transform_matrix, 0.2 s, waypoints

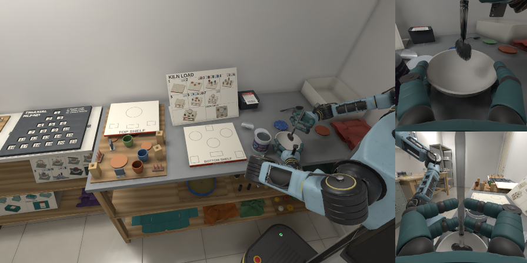R 393 -195 189, 21 98 1, 98 -21 0, 5, tips 19 -10 108, 19 10 108, -19 10 108, -19 -10 108. L 375 -190 51, 60 -77 -21, -79 -62 0, 112, tips 19 66 131, 19 -66 131, -19 -67 131, -19 67 131. Base. Camera 102 667 918, 53 -45 -72, -63 -78 2
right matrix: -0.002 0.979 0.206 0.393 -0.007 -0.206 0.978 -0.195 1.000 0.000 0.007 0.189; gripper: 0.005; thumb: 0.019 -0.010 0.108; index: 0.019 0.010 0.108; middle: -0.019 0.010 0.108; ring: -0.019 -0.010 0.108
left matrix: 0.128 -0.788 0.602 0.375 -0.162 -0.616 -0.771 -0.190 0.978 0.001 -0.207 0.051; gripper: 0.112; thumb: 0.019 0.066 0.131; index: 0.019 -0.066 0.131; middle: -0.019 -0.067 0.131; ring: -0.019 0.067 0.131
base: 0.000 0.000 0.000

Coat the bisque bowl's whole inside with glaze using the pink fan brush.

right matrix: -0.002 0.978 0.207 0.393 -0.012 -0.207 0.978 -0.196 1.000 0.000 0.012 0.189; gripper: 0.000; thumb: 0.019 -0.005 0.104; index: 0.019 0.001 0.102; middle: -0.019 0.002 0.102; ring: -0.019 -0.002 0.101
left matrix: 0.126 -0.789 0.602 0.375 -0.160 -0.615 -0.772 -0.190 0.979 0.001 -0.204 0.049; thumb: 0.018 0.065 0.132; middle: -0.019 -0.066 0.131; ring: -0.019 0.066 0.131
